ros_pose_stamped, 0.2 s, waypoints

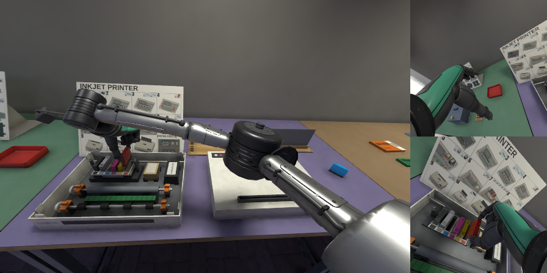R 597 81 116, 2 1 -100, 96 -28 1, 29, tips 15 16 124, 15 75 125, 6 45 63, -10 42 56, -22 41 51. L 532 395 375, 34 1 -94, -94 -1 -34, 96, tips 15 12 123, 21 -106 124, 4 -106 125, -13 -107 122, -28 -104 102. Base. Camera 170 -30 438, 77 -30 -56, -32 -94 6
right_pose: {position: {x: 0.5967, y: 0.0809, z: 0.1163}, orientation: {x: 0.801, y: 0.598, z: 0.011, w: 0.001}}
right_gripper: {position: 0.0292}
right_thumb: {thumb_x: 0.0146, thumb_y: 0.0159, thumb_z: 0.1242}
right_index: {index_x: 0.0148, index_y: 0.0751, index_z: 0.1251}
right_middle: {middle_x: 0.0063, middle_y: 0.0451, middle_z: 0.0626}
right_ring: {ring_x: -0.0099, ring_y: 0.0423, ring_z: 0.0562}
right_little: {little_x: -0.0217, little_y: 0.0414, little_z: 0.0511}
left_pose: {position: {x: 0.5317, y: 0.3947, z: 0.3746}, orientation: {x: -0.701, y: 0.692, z: -0.118, w: 0.124}}
left_gripper: {position: 0.0960}
left_thumb: {thumb_x: 0.0151, thumb_y: 0.0120, thumb_z: 0.1231}
left_index: {index_x: 0.0211, index_y: -0.1057, index_z: 0.1242}
left_middle: {middle_x: 0.0040, middle_y: -0.1062, middle_z: 0.1253}
left_ring: {ring_x: -0.0125, ring_y: -0.1069, ring_z: 0.1216}
left_little: {little_x: -0.0281, little_y: -0.1044, little_z: 0.1022}
base: {forward: 0.0000, left: 0.0000, turn_left: 0.000}

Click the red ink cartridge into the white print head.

right_pose: {position: {x: 0.5957, y: 0.0804, z: 0.1101}, orientation: {x: 0.802, y: 0.598, z: 0.011, w: 0.001}}
right_gripper: {position: 0.0141}
right_thumb: {thumb_x: 0.0157, thumb_y: 0.0352, thumb_z: 0.1205}
right_index: {index_x: 0.0170, index_y: 0.0562, index_z: 0.1211}
right_ring: {ring_x: -0.0104, ring_y: 0.0418, ring_z: 0.0568}
right_little: {little_x: -0.0213, little_y: 0.0411, little_z: 0.0514}
left_pose: {position: {x: 0.5317, y: 0.3946, z: 0.3747}, orientation: {x: -0.701, y: 0.692, z: -0.118, w: 0.124}}
base: {forward: -0.0001, left: -0.0002, turn_left: 0.000}
